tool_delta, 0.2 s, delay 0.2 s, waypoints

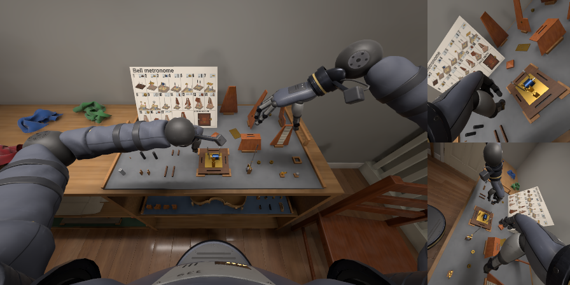R 200 324 348, 0 100 0, -97 0 25, 96, tips 15 -12 123, 21 106 124, 4 106 125, -13 107 122, -28 104 102. L -67 459 358, -8 100 1, -16 0 -99, 0, tips 16 -35 122, 17 -58 123, 7 -43 73, -10 -40 65, -21 -39 59. Base. Head 0 50. Camera 1411, 0 77 64, 100 0 0

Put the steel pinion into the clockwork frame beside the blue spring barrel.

R500500500t500500500i500500500r500500500l500500500 L395535487503492524513t499509503i498491503m500500501r500499501l500500501 E501500
